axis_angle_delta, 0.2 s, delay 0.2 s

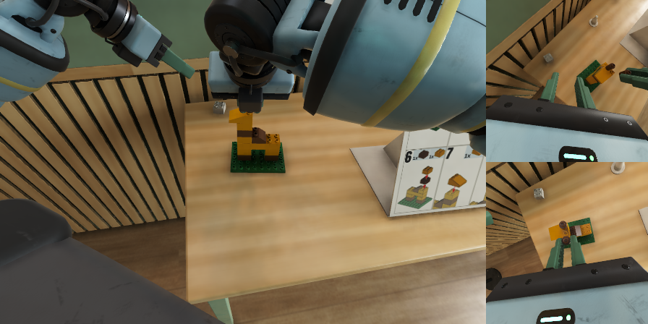R 537 168 177, 46 19 -87, 39 -92 0, 14. L 560 324 206, 57 -29 -76, -46 -89 -1, 32. Base. Camera 212 32 435, 59 27 -76, 42 -91 0

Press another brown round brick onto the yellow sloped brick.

right position: 1.0 0.6 -0.6; rotation: -0.90 -0.41 0.15 3.8; gripper: 0.0
left position: 0.0 0.0 0.1; rotation: -0.25 -0.96 0.09 0.1
base: 0.0 0.0 0.0
